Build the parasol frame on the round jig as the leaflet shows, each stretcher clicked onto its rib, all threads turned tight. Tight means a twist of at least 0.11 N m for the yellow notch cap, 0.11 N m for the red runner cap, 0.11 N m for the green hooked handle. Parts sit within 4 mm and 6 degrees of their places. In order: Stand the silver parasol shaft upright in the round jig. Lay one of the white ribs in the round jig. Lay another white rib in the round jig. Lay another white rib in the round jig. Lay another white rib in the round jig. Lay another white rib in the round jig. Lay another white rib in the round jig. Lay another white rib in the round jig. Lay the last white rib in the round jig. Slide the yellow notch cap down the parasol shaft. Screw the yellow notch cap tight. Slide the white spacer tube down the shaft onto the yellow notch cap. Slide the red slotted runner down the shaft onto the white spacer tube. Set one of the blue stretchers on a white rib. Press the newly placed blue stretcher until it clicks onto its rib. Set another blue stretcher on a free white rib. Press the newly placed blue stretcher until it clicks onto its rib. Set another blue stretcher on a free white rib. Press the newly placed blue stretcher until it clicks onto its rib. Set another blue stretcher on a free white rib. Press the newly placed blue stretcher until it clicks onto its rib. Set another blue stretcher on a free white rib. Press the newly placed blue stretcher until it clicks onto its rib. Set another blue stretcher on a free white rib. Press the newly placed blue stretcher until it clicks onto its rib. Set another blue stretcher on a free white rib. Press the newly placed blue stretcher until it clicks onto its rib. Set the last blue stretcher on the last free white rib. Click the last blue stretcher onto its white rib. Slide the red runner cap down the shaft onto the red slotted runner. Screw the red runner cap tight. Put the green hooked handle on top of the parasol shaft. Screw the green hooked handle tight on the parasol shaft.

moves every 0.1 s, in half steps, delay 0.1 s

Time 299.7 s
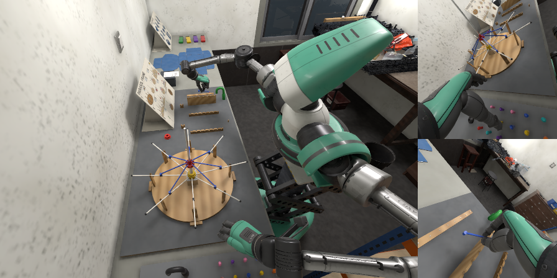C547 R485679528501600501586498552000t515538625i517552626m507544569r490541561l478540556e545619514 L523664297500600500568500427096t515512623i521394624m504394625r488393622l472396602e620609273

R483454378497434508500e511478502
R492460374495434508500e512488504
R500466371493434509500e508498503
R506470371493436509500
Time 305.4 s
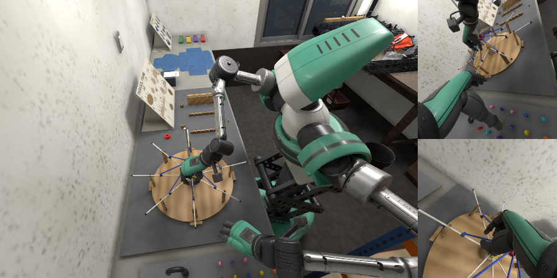C547 R480669352494600499400494499005t515532624i516561625m507543574r490540566l478539559e513599436 L523664297500600500568500427096t515512623i521394624m504394625r488393622l472396602e620609273

R519488482480542488500
R518502474481550490500
R514512469486554491500e495542453
R512522463495554491500e495574438
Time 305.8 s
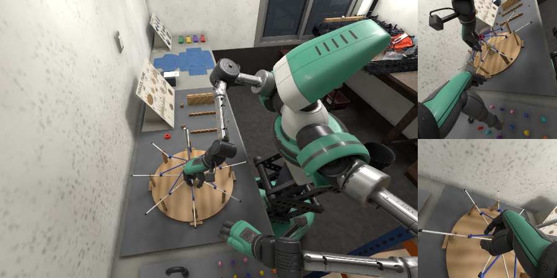C547 R484667347499599486405503531005t515532624i516561625m507543574r490540566l478539559e514599431 L523664297500600500568500427096t515512623i521394624m504394625r488393622l472396602e620610273

R505526464503554490500e505586423
R498522467505548492500e518570424
R494520474504536494500e521554436
R495510487504518499500e514528465
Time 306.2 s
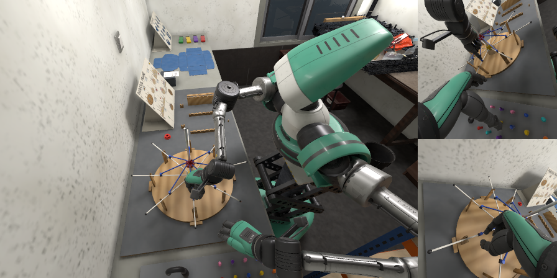C547 R484672340501599487423509563005t515532624i516561625m507543574r490540566l478539559e514615416 L523664297500600500568500427096t515512623i521394624m504394625r488393622l472396602e620609273

R499504496
R500498500500500500500
hold
hold
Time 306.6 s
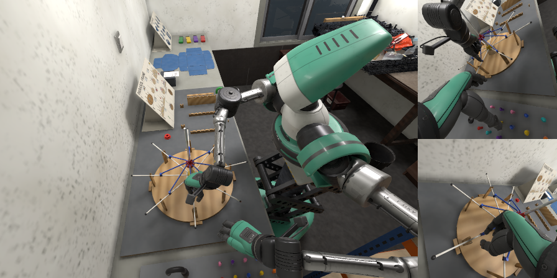C547 R484673339501599488426509567005t515532624i516561625m507543574r490540566l478539559e516619411 L523664297500600500568500427096t515512623i521394624m504394625r488393622l472396602e620610273

R502504499498500501500
R503508501
R503512501
R503514501
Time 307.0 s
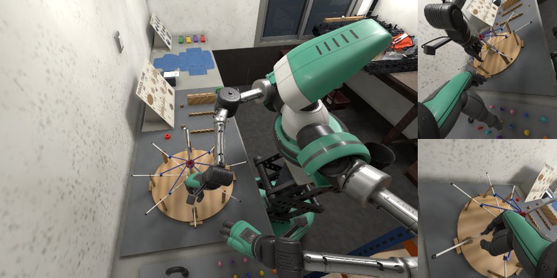C547 R484674339501599487426509567005t515532624i516561625m507543574r490540566l478539559e516619412 L523664297500600500568500427096t515512623i521394624m504394625r488393622l472396602e620610273

R502518499
R503522501e498520501
R504522499i499504501e498524501
R502520499e498522501
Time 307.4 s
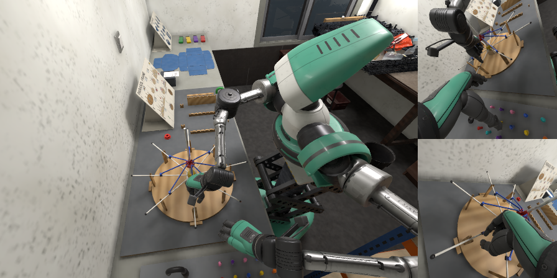C547 R485677339500599487426509567002t515532624i517554623m507543574r490540566l478539559e516621412 L523664298500600500568500427096t515512623i521394624m504394625r488393622l472396602e620609273

R498510501i498510503
R494500502500500500500i498512503
R494488502i498513504
R495478504i498514504
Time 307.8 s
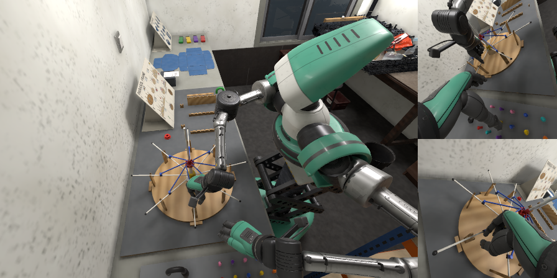C547 R485677338500599487426509567002t515532624i516555623m507544574r490540566l478539559e516623412 L523664297500600500568500427096t515512623i521394624m504394625r488393622l472396602e620609273

R495476504i498514503
R495480504i498513502
R497488503i498510501
Ri500497499
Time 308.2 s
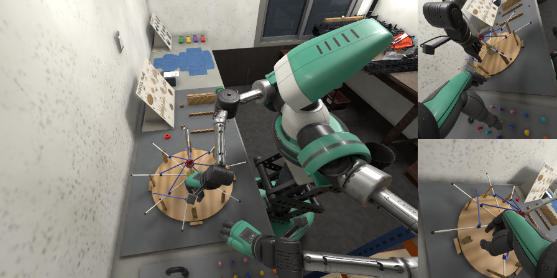C547 R484673339501599487426509567010t515532624i515569627m507544574r490540566l478539559e516621412 L523664297500600500568500427096t515512623i521394624m504394625r488393622l472396602e620609273

Ri501493499
Ri501493499
R500498500i501495499
R501488504
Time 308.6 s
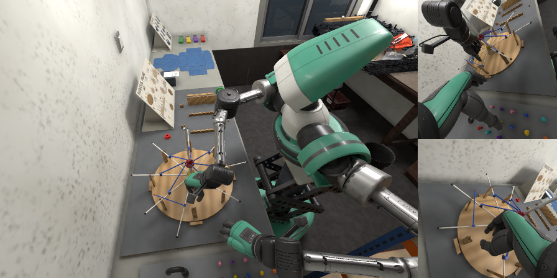C547 R484673339501599487426509567007t515532624i515563626m507544574r490540566l478539559e516621412 L523664297500600500568500427096t515512623i521394624m504394625r488393622l472396602e620609273

R504474509497500503500t500496500i500503500
R511458528493500509500t499492500i499508500
R519446549487498518500
R524442574481498524500t500496500e469448602
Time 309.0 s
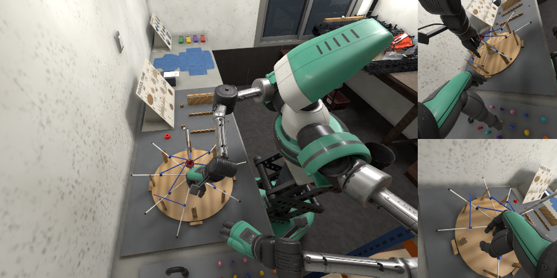C547 R486666343496599484426508566014t515527624i515567625m507544574r490540566l478539559e514619416 L523664297500600500568500427096t515512623i521394624m504394625r488393622l472396602e620609273

R528444596478496526500e475440623
R517452622481496524500e482454644
R498462636486494520500e494474657
R475480619494494513500
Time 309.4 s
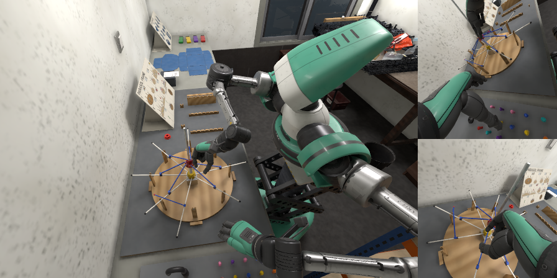C547 R489655364478592469423502563018t515524624i515570625m507544574r490540566l478539559e508609442 L523664297500600500568500427096t515512623i521394624m504394625r488393622l472396602e620610273

R456494587498496507500
R455516539501498502500
R464528501
R476532481
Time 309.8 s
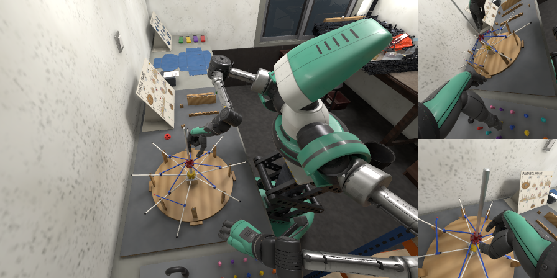C547 R481655378474591466421500561018t515524624i515570625m507544574r490540566l478539559e509609463 L523664298500600500568500427096t515512623i521394624m504394625r488393622l472396602e620610273

R484530480501500502500
R489522487
R493514492t500502500i500497500
R496508495t500505500i500495500
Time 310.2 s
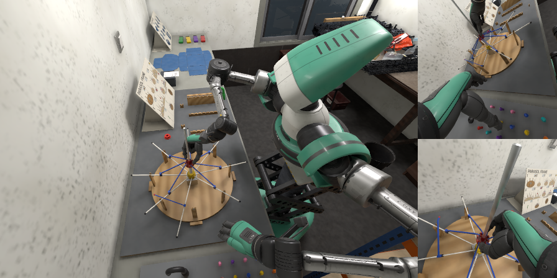C547 R477661375474591467421499561018t515524624i515570625m507544574r490540566l478539559e508612460 L523664297500600500568500427096t515512623i521394624m504394625r488393622l472396602e620610273

Ri500495500
Rt500504500i500495500
Rt500504500i500495500
Ri501495500
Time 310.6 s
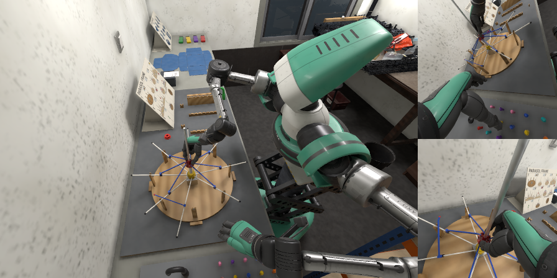C547 R477662374474591467421499561009t515529624i515564625m507543574r490540566l478539559e508613459 L523664297500600500568500427096t515512623i521394624m504394625r488393622l472396602e620610273

Rt500503500i501495500
Rt500504500i501495500
Rt500504500i500495500
Rt500504500i500499500
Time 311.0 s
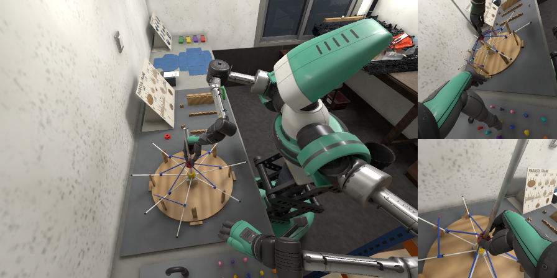C547 R477662374474591467421499561003t515533624i516558626m507544574r490540566l478539559e508613459 L523664297500600500568500427096t515512623i521394624m504394625r488393622l472396602e620610273

Rt500503499i500495498
Rt501507498i502491497m500500497r500500497l501500498
R502500499500498500500t501507497i502490496
R500500500500494500500t501509497i502490497m500500497r500500497l501501497
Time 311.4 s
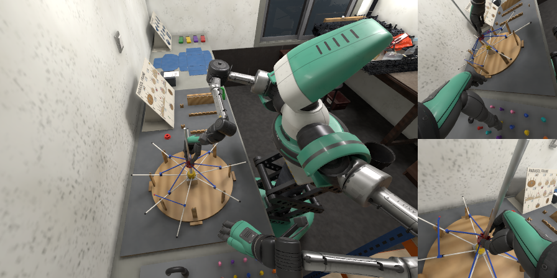C547 R477662374474591467421499561002t515534624i516557626m507544572r491540565l479539558e508613459 L523664297500600500568500427096t515512623i521394624m504394625r488393622l472396602e620610273

R501500502500488500500i501491497m500500497r500500497e504492516
R499500503500482500500m500500497l500500498
R499498503500478500500m500500497r500500497l500500498
R499498503499476498500
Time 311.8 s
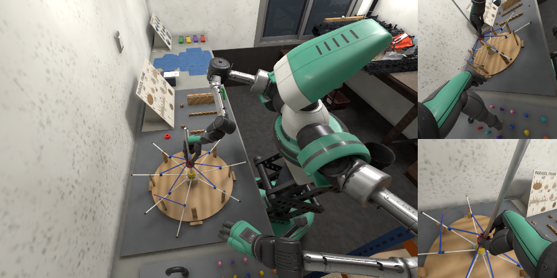C547 R477662374477591465415499552001t515534624i516557625m507544569r491540561l479540555e508612462 L523664297500600500568500427096t515512623i521394624m504394625r488393622l472396602e620610273

R498500501499476498500m500500497r500500497l500501498
R496500501500478500500
R498498501500478500500m500500497r499501498l500501498
R498498501498480501500
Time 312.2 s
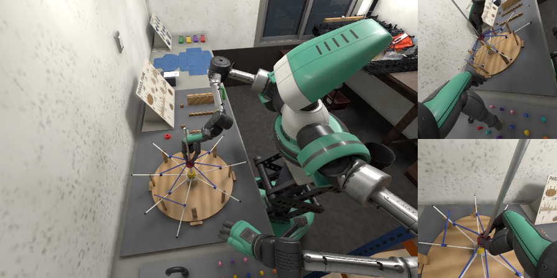C547 R477662375484591461407499537001t515534624i516557625m507544566r491540558l479541553e510613468 L523664297500600500568500427096t515512623i521394624m504394625r488393622l472396602e620610273

R499500503498484501500m500501498r500501499l500501498
hold
Rm500501499r500501499
hold
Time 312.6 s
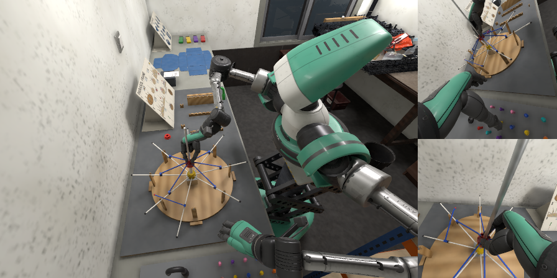C547 R477662375488591459404499528002t515534624i516557625m507545563r490541557l478542551e511614472 L523664297500600500568500427096t515512623i521394624m504394625r488393622l472396602e620610273

hold
R500498500500496500500r499502499
R500498500500494500500
R500500500500494500500
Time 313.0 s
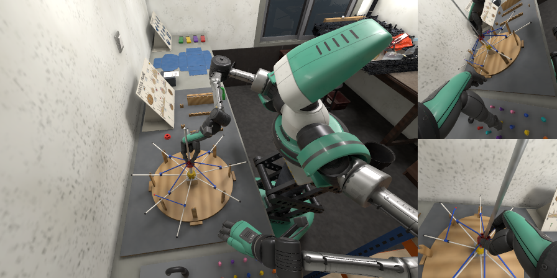C547 R477662375488591459404499526002t515534624i516557625m507545563r490542556l478542551e511614473 L523664297500600500568500427096t515512623i521394624m504394625r488393622l472396602e620610273

R500500500500494500500t500507498i501494498
Rt500502499i500498499
R500498500500498500500t500499500i500501500r500499500
Rt500499500i500501500
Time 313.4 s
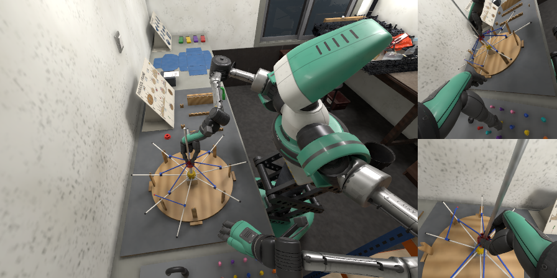C547 R477662375490591459403499523003t515533624i516557625m507545563r490543556l478542551e511615474 L523664297500600500568500427096t515512623i521394624m504394625r488393622l472396602e620610273

Rt500498500i500502500
Rt500498500i499502500
Rt500494500i499507500m500500502r500500501l500499501
Rt500495500i499507500m500501504r500499502
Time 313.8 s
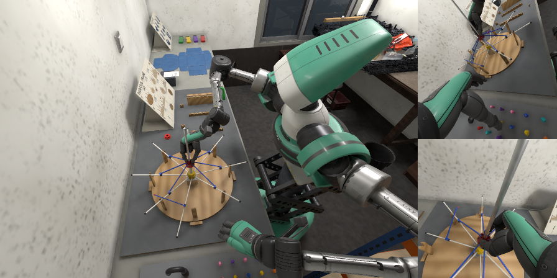C547 R477662375490591459403499523007t515531624i516560625m507545563r490542556l478542551e511615474 L523664297500600500568500427096t515512623i521394624m504394625r488393622l472396602e620610273

Rt500497500m500500505r500499506l501498505
Ri500503500m499498507r500499504l501499504
R501498502l501498504
R503492507r500500502l501498503
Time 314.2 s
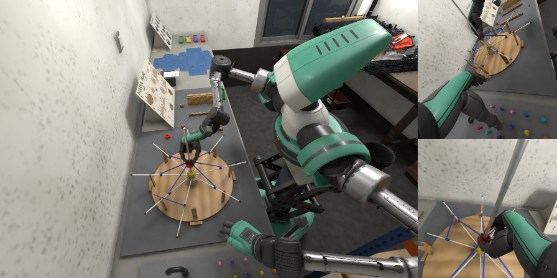C547 R477662375490591459403499523014t515527624i515567625m506544570r490541561l479540555e511615474 L523664297500600500568500427096t515512623i521394624m504394625r488393622l472396602e620610273

R503482514m500500502e508486516
R505470524m500500502r500500502l500500502
R505460530t500502500i500497500m500500502r500500504l500501502
R497448531503496497500t500504500i500495500r500500503
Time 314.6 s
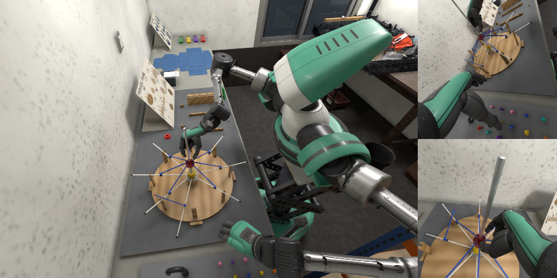C547 R477657378490591459403499523013t515527624i515567626m506543573r490540563l479538558e513612477 L523664297500600500568500427096t515512623i521394624m504394625r488393622l472396602e620610273

R481438529509490495500i500494500
R459430516520478490500t500504500
R447428501529468487500t500501500i500499499
R442428488537460484500t501503499i501495498m500500499r500500499e487458439 Le500500500
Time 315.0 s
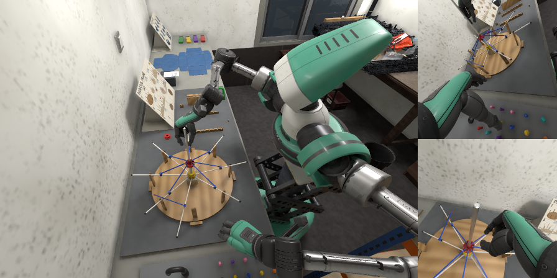C547 R472644383499595468401503512006t515531624i515561626m506543574r490541566l479539559e516608480 L523664298500600500568500427096t515512623i521394624m504394625r488393622l472396602e620610273

R445436478540456487500t500501500i500499500m500500501r500499500
R452446465541454491500t500501500i500499500m500501500
R461460453542454492500t500504499i500497499m500500498r500500498l500501498
R473482440542454497500t501507498i501493498m500500497r500500497l501500497
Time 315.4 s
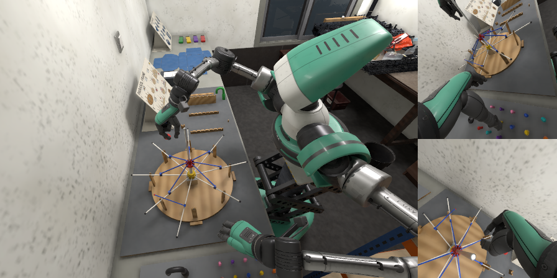C547 R462631379515599499403514482004t515533624i516559625m506544574r490540566l479539559e512601464 L523664297500600500568500427096t515512623i521394624m504394625r488393622l472396602e620610273

R486504430539454500500m500500497r500500497l501500497
R499528425537452503500m500500497r500500497l501500498
R510546425537450507500t499495502i499507502m500500503r500500503l500500503
R518558429534446510500t499497501i499504501m500500503l500500503e514512424
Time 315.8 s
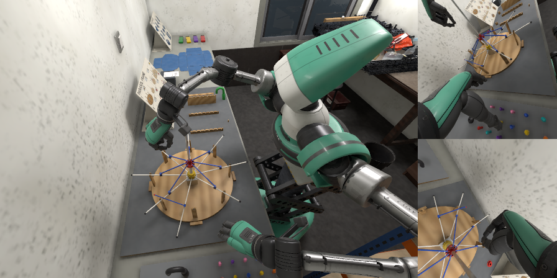C547 R460633365510594532414525455000t516539622i517553623m506544570r490540562l479539556e512599438 L523664297500600500568500427096t515512623i521394624m504394625r488393622l472396602e620610273

R523566431530444512500t499495502i499506502r500500502l500500502e507524440
R525572437524444512500m500500501r500501501l500500501e499540460
R525580441520444512500e494548474
R522588446516442513500r500500501e490552485
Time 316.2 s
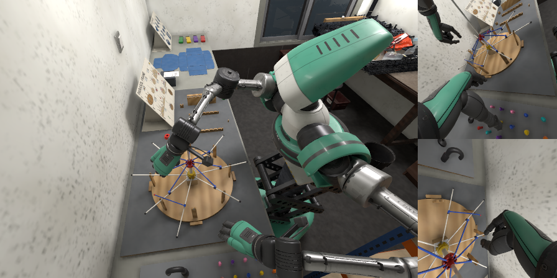C547 R464648351486585551435531430003t515533624i516560625m506544574r490540566l479539559e514605424 L523664297500600500568500427096t515512623i521394624m504394625r488393622l472396602e620610273

R520592447512444515500e490556491
R513602454508456510500e491574488
R500602461502468506500e495574487
R491590471498484501500e501568487
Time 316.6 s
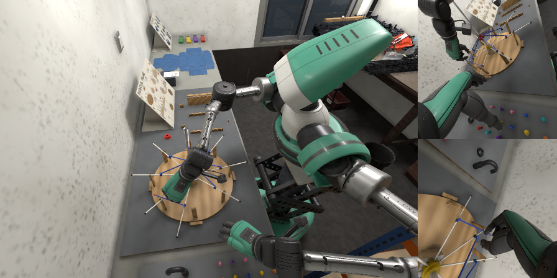C547 R465668341461578548461534414004t515533625i516560625m506544574r490540566l479539560e512618420 L523664297500600500568500427096t515512623i521394624m504394625r488393622l472396602e620610273

R487570483e505554485
R491540493497500499500
hold
hold
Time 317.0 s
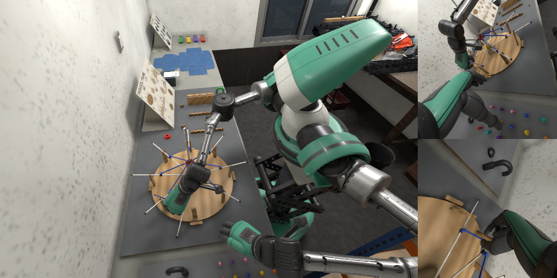C547 R463681337459579546465533412004t515533625i516560625m506544574r490540566l479539560e513629417 L523664297500600500568500427096t515512623i521394624m504394625r488393622l472396602e620610273

hold
R498500501
hold
R500502500
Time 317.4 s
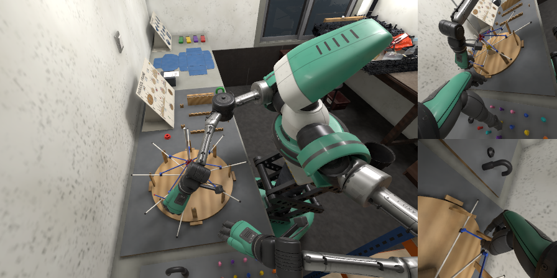C547 R463681337459579545465532412004t515533625i516560625m506544574r490540566l479539560e513629418 L523664297500600500568500427096t515512623i521394624m504394625r488393622l472396602e620610273

R499504503
R496508506
R493510509
R493512509
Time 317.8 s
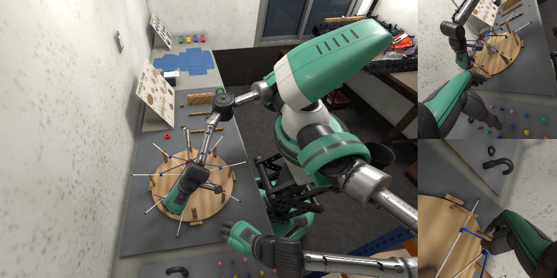C547 R462682338459579545465532412004t515533625i516560625m506544574r490540566l479539560e512629418 L523664297500600500568500427096t515512623i521394624m504394625r488393622l472396602e620610273

R495512508
R496510506
R497506503
R497504503t500506500i500495500
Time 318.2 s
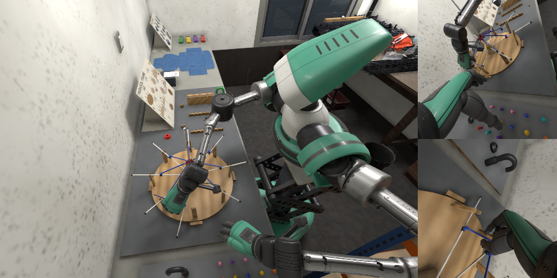C547 R461684339459579545465532412004t515533625i516560625m506544574r490540566l479539560e512631419 L523664297500600500568500427096t515512623i521394624m504394625r488393622l472396602e620610273

hold
Rt500506500i501494500
Rt500505500i501494500
R502498499t500502499i500498499
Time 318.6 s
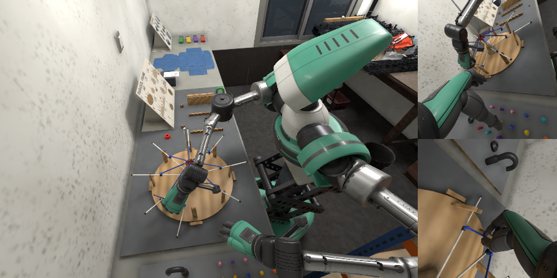C547 R461685340459579545465532412000t515538625i516555626m506544574r490540566l479539560e512631419 L523664297500600500568500427096t515512623i521394624m504394625r488393622l472396602e620610273

R501494497t501504498i501496498m500500498r500500498l500500498
R500490496m500500497r500500497
R500486496t501507499i501494499m500500497r500500497l500500497
R500480496m500500497r500500497
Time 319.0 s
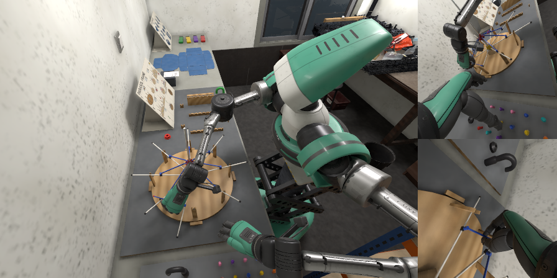C547 R461684339459579545465532412000t515539624i517554625m506544572r490540564l479539558e512631419 L523664297500600500568500427096t515512623i521394624m504394625r488393622l472396602e620610273

R501472497m500500497r500501498l500501498
R513460501497504497500
R533444509492512495500
R559426520484520491500
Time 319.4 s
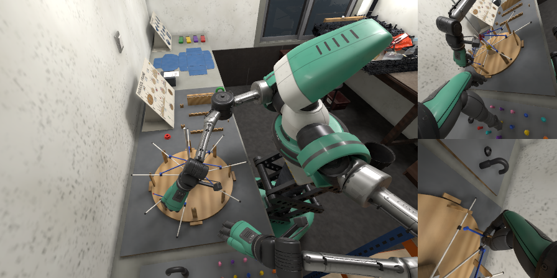C547 R463677339461581545464531412000t515540625i516554626m506544569r490541562l478540556e512628419 L523664297500600500568500427096t515512623i521394624m504394625r488393622l472396602e620610273

R588412535474528488500e477462569
R606408552468534489500e477464586
R614414568467536487500e482476593
R610426586468534484500e487490599
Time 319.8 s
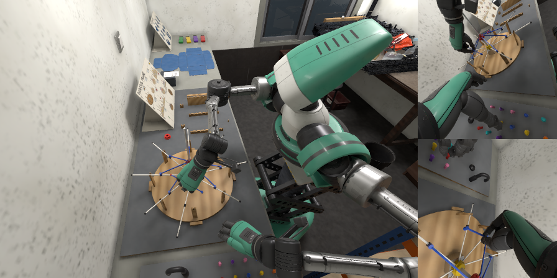C547 R483659347475591534448517416000t515540625i516554626m506544568r490541562l478540556e508621433 L523664297500600500568500427096t515512623i521394624m504394625r488393622l472396602e620610273

R598440606468534482500e494500612
R576460625469534482500
R546480643471532481500
R517500639474528482500
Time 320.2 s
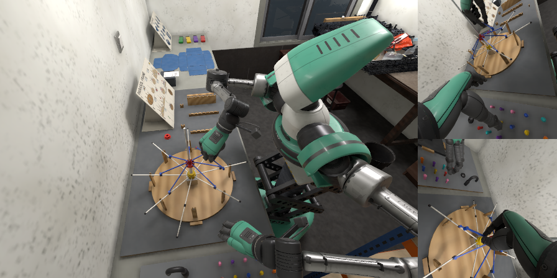C547 R502648369491599514430504428000t515540625i516554626m506544568r490541562l478540556e506621457 L523664297500600500568500427096t515512623i521394624m504394625r488393622l472396602e620609273

R495512615478522487500
R489514577486516492500
R494508534
R498502507499502498500
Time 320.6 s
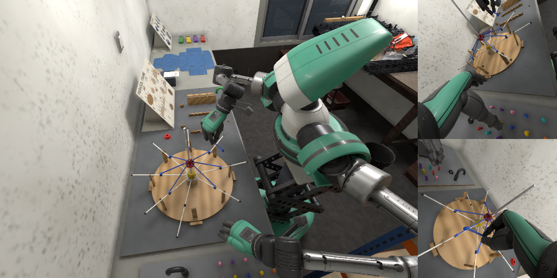C547 R502650390499600500421499439000t515540625i516554626m506544568r490541562l478540556e515630485 L523664298500600500568500427096t515512623i521394624m504394625r488393622l472396602e620609273

hold
hold
Lm500501500
Li498500500m500515500r500508501l500502501
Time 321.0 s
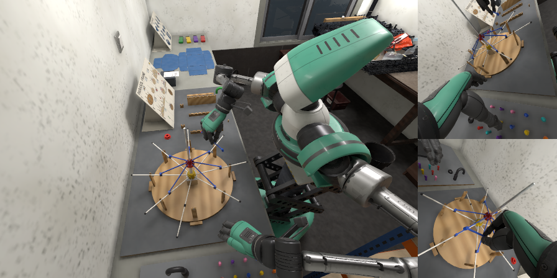C547 R502650390499600500421499439000t515540625i516554626m506544568r490541562l478540556e516630486 L523664297500600500568500427096t515512623i521394624m504394625r488393622l472396602e620609273

Li496500500m500547485r500538496l502520507
Li495500500m501555465r502563471l505551498
Lm502541453r502553450l507561471
Li498500500m502517465r502525452l505540452
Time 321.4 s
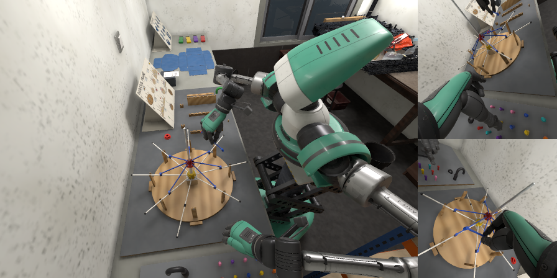C547 R502650390499600500421499439000t515540625i516554626m506544568r490541562l478540556e516630486 L523664297500600500568500427076t515512623i517395624m505447600r488448605l475435607e620609273

Lr501504474l502513465
Ll500501486
Lr500500498l501500498
L486502508502498499500t500495501i500505501m500500499r500500498l500499496
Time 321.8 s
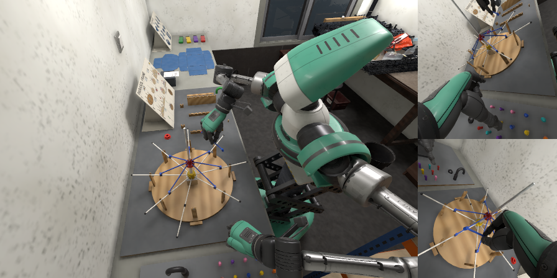C547 R502650390499600500421499439000t515540625i516554626m506544568r490541562l478540556e516630486 L523664297500600500568500427072t515512623i515395624m506457575r490460568l478462564e620609273

L460508518506492500500t500489502i500511502l500499496
L432518528513484499500t500488501i500512501
L407530536519476499500t500487500i500513500
L392538537522470500500t500490500i500511500
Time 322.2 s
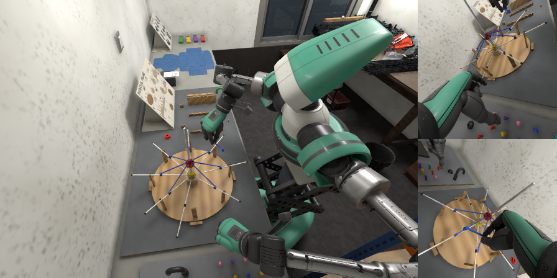C547 R502650390499600500421499439000t515540625i516554626m506544568r490541562l478540556e516630486 L513667302501600507574504432054t515501625i515407626m506457574r490460566l478461560e613614270

L388544539522466500500t500489500i500512500
L388550539518466497500t500488500i500512500
L390556538514466491500t500489500i500512500
L395562538509464486500t500490500i500512500e395580521
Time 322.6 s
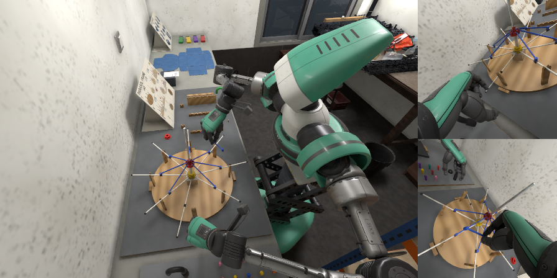C547 R502650390499600500421499439000t515540625i516554626m506544568r490541562l478540556e516630486 L489677311501598522588509453032t515486625i515422625m506457574r490460566l478461560e593632266

Re501494502 L399570539509464484500t500491500i500512500
L415568535505470485500t500491500i500511500
L438562528505476490500t500489500i500506500
L462544517502484495500t500497499i500505499
